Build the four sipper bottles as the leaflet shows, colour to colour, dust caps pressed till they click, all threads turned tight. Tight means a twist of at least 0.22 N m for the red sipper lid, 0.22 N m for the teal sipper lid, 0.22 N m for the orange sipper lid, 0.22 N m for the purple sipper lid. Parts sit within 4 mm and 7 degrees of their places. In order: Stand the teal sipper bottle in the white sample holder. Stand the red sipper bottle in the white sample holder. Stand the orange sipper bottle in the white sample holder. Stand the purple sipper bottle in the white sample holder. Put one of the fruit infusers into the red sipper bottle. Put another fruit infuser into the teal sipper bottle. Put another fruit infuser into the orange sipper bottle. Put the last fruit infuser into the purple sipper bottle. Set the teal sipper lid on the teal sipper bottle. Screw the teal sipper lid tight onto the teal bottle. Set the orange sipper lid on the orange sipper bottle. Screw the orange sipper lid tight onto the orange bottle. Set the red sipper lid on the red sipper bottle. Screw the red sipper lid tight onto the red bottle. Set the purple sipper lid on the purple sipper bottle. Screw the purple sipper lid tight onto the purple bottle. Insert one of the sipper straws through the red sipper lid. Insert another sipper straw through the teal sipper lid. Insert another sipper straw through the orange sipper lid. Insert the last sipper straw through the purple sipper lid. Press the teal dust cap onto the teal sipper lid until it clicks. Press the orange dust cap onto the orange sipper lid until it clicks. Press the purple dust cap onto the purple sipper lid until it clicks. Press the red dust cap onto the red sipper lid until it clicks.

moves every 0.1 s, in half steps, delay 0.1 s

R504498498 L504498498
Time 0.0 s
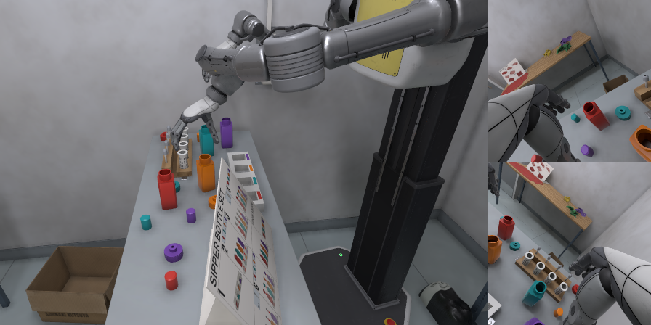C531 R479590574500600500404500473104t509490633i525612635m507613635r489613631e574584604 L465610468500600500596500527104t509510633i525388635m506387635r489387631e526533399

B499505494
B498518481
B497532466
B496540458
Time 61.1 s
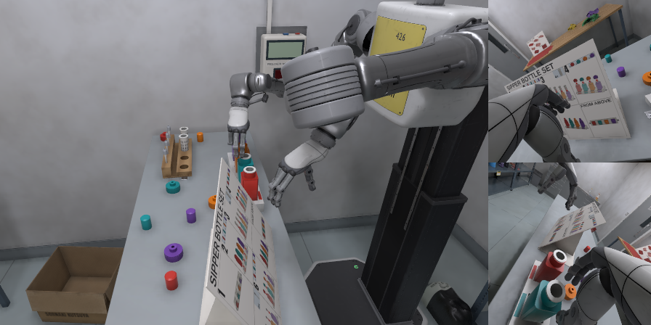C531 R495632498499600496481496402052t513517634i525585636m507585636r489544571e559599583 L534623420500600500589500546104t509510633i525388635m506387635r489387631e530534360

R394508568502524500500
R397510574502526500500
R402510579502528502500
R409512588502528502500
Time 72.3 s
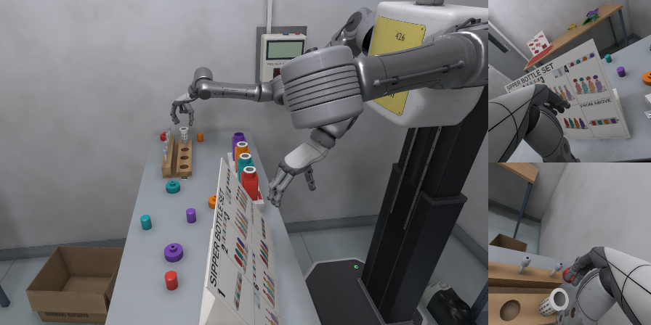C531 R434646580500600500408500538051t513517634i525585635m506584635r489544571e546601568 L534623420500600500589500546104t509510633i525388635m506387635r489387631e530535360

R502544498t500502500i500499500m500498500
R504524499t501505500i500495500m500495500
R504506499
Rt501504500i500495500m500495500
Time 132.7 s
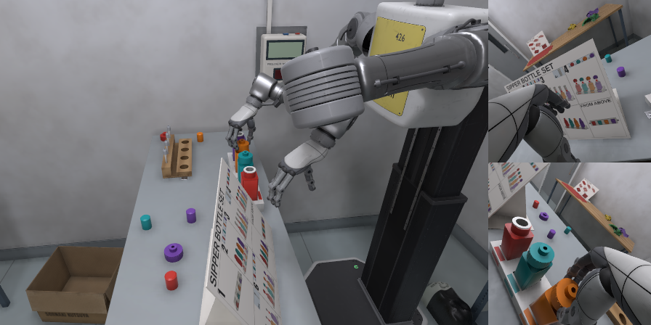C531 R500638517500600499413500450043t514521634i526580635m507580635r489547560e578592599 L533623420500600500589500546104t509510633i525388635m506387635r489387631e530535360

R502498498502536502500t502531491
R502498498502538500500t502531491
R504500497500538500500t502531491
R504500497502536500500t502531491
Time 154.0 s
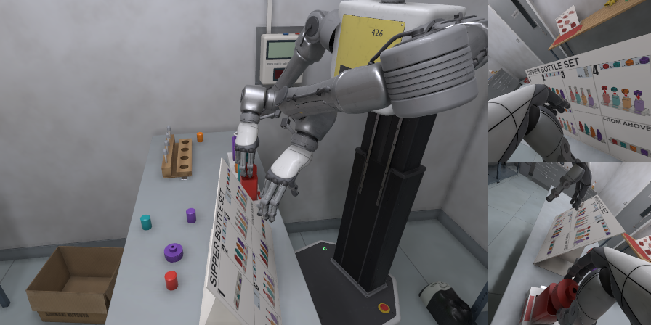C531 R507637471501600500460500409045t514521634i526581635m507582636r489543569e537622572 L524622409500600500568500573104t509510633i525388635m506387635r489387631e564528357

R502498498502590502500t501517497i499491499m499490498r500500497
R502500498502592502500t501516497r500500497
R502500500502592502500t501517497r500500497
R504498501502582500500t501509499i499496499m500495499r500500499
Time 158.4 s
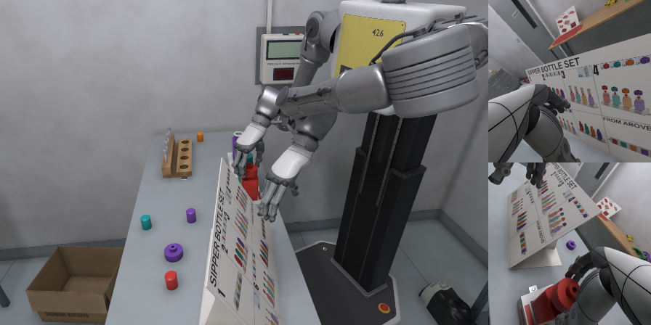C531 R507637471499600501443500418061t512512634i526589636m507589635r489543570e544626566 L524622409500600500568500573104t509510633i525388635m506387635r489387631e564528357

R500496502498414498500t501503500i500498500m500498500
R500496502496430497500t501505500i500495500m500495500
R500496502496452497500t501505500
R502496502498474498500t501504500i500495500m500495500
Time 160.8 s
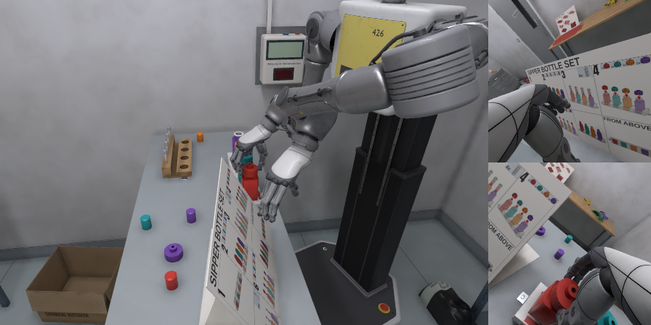C531 R507637471500600501405500469050t513517634i526583636m507584636r489543565e560633547 L524622408500600500568500573104t509510633i525388635m506387635r489387631e564528357

R500498502498418500500t499495500m500505500r500500504
R502498502498410500500i500504500r500500504
R501496504498410500500r500500504
R500496502498410498500i500499500
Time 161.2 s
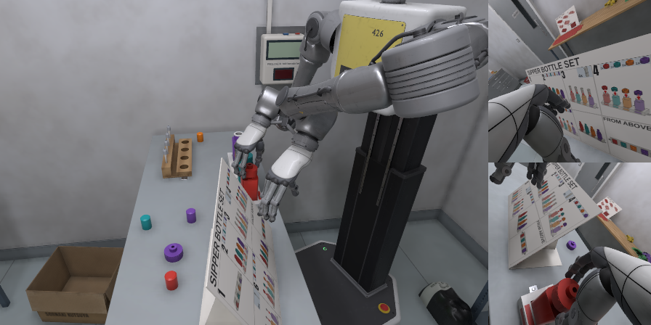C531 R507637471499600501443500418061t512512634i526590636m507589636r489543570e543626566 L524622409500600500568500573104t509510633i525388635m506387635r489387631e564528357

R502496502498414498500t501503500i500498500m500497500
R502496502498430498500t501505500i500495500m500494500
R500496502496450497500
R500496500496474497500t501504500i500495500m500494500
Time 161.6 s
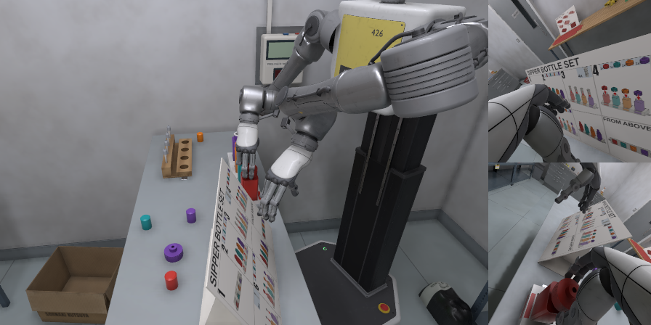C531 R507637471499600501492501400053t513516634i526586636m507584636r489543571e526614577 L524622409500600500568500573104t509510633i525388635m506387635r489387631e564528357

Rt501504500i500494500m500494500
R504498501i500494500m500494500
Rt500499500i500494500m500499500
Rt500501500i500498500m500498499
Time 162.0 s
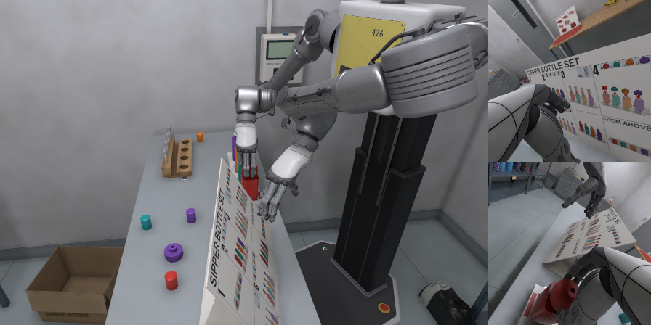C531 R507637471500600500495500400047t513517634i526580636m507580636r489543571e525613577 L524622409500600500568500573104t509510633i525388635m506387635r489387631e564528357

Rt501508499i499497499m500496498r500500499
Rt501515498i499495499m500493498r500500497
R502500500500512500500t501518497i499492498m500492498
R502498500500530500500t501517497r500500497
R504498501500554500500t501517497i499491498m500491498r500500497
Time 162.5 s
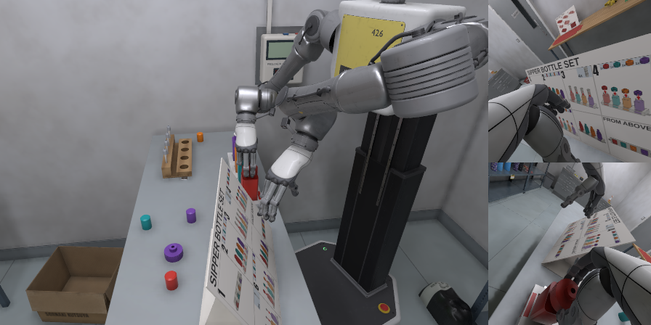C531 R507637471500600500488500401044t513519634i526579635m507579635r489543568e528616576 L524622409500600500568500573104t509510633i525388635m506387635r489387631e564528357

R504500499502576502500t501517497r500500497
R504500499502588502500t501517497r500500497
R502500500502592502500t501517497r500501497
R502500500502592500500t501517497r500501497
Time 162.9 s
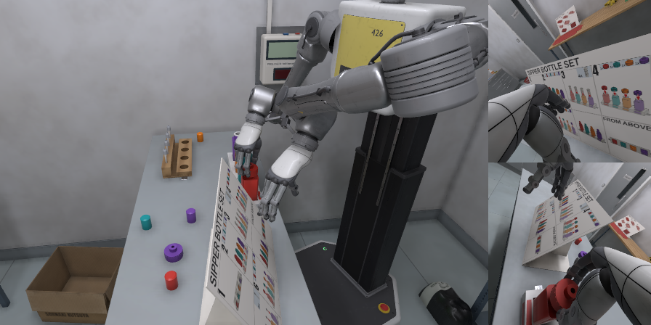C531 R507637471501600499436500423044t513519634i526579635m507579635r489544565e548628563 L524622409500600500568500573104t509510633i525388635m506387635r489387631e564528357

R504500499502590500500t501516497i499492499m499492498r500501497
R504498499502580502500t500508499i499496499m500496499r500499500
R504498501502562502500t500499500i500501500m501500500r500499502
R502498500502536500500m500501500
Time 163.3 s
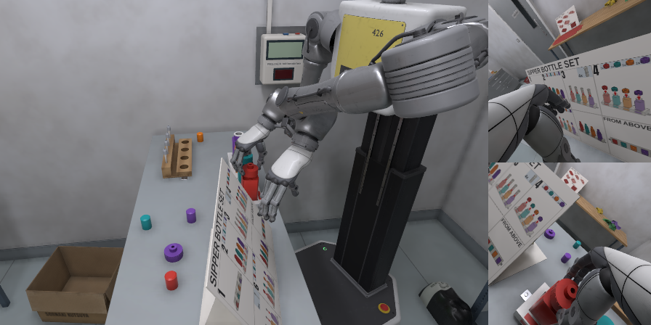C531 R507637471500600499403500474045t513519634i526579635m507579635r489544562e562633545 L524622408500600500568500573104t509510633i525388635m506387635r489387631e564528357

Ri500501500m500501500
R502498502502490500500t500500499i500501500m500501500
R502500502502470500500t500499500i500502500m500501500e473496534
R500500502500448500500t499495500i500506500m500506500r500500501
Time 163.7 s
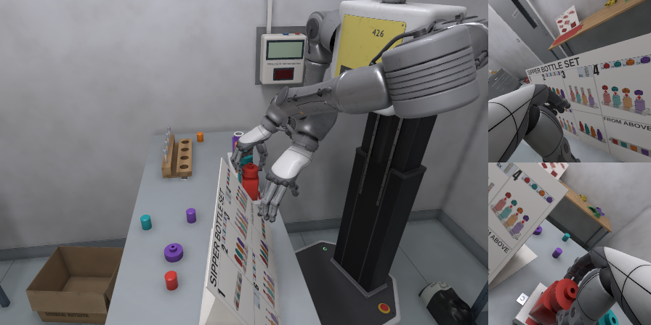C531 R507637471500600500402500478048t513517634i526581635m507581636r489544564e561633546 L524622408500600500568500573104t509510633i525388635m506387635r489387631e564528357

R500498502500426500500t499494500i500508500m500508500r500500504
R502498502498414500500t499496500i500506500r500500505e421470595
R501498504498410500500t500499500r500500505
R499498504498408500500m499501500
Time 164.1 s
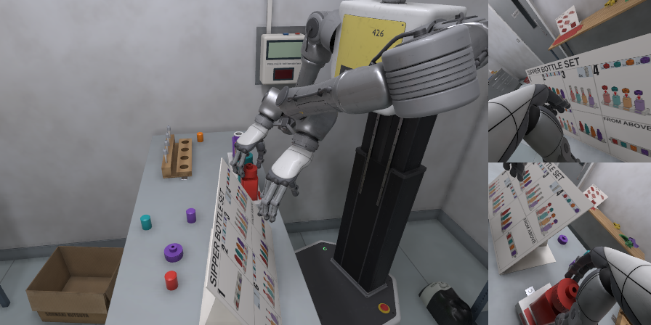C531 R507637471500600501429501429061t512512634i526589635m507589636r489543568e545627564 L524622409500600500568500573104t509510633i525388635m506387635r489387631e564528357

R502496502498408498500t500502500i500499500m499499500r500500502
R502496500496422497500t501505500i500496500m500496500
R500496500496440497500t501505500i500495500m500495500
R502496502498464498500t501505500i500495500m500495500
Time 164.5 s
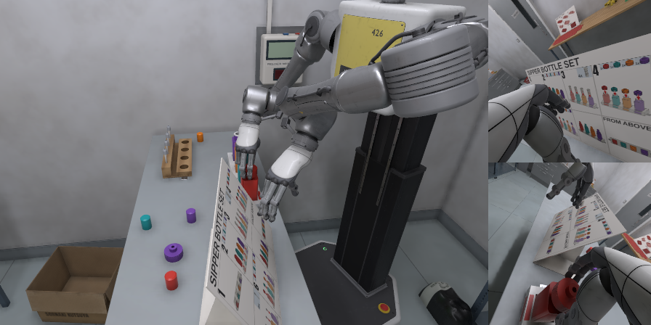C531 R507637471499600501484501401056t513515634i526587635m507587636r489543571e526614577 L524622409500600500568500573104t509510633i525388635m506387635r489387631e564528357

R502496502498486498500t501504500i500495500m500495500
Rt501504500i500495500m500494500
Ri500495500m500494500
Rt500501500i499499500m500499499
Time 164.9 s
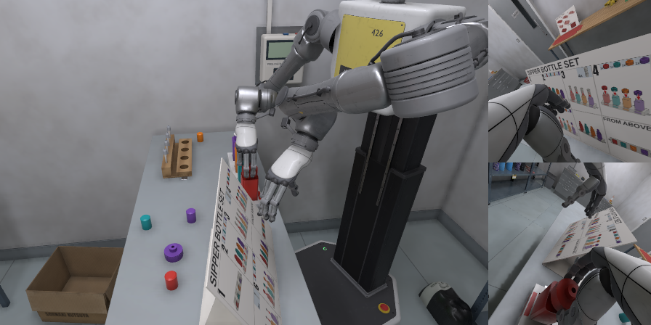C531 R507637471500600500495500400047t513518634i526581635m507582636r489543571e524612578 L524622409500600500568500573104t509510633i525388635m506387635r489387631e564528357

Rt500507499i499498499m500497498r500500499
R502498500500510500500t501514498i499495499m500495498r500500497
R502498500500530500500t501517497i499493499m500492498
R504498499500554500500t501516497r500500497
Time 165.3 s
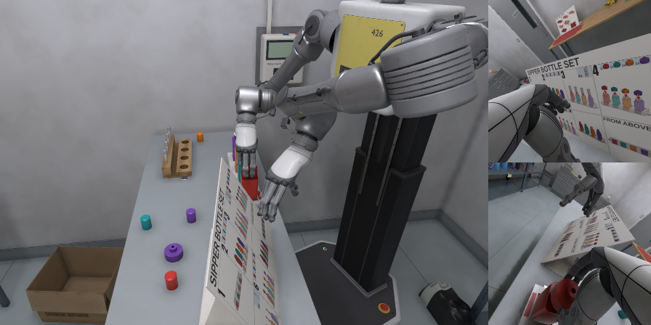C531 R507637471501600500485500401045t514520634i526581635m507581635r489543569e527615577 L524622409500600500568500573104t509510633i525388635m506387635r489387631e564528357

R504498499500576502500t501516497i499492499m500491498r500500497e591564446
R504500499502588502500t501515498r500500497
R504500499502592502500t501515498r500500497
R504500499502592502500t501515498r500501497
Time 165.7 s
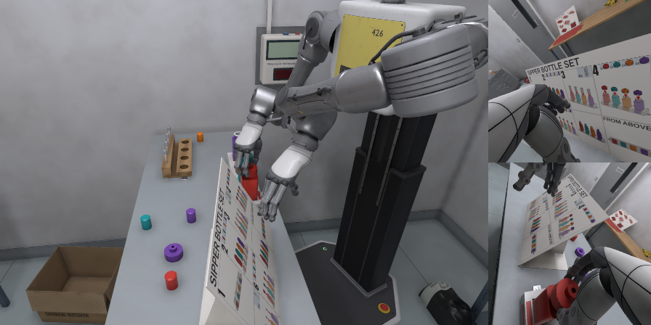C531 R507637471501600499430500429045t514520634i526580635m507581635r489543565e548628563 L524622409500600500568500573104t509510633i525388635m506387635r489387631e564528357

R502498500502592502500t501515497
R504498501502580502500t500507499i500497499m500496499r500500499
R504498499502560500500t500500499i500501500m500501500r500499502e536510427
R502498500502536500500t500499500
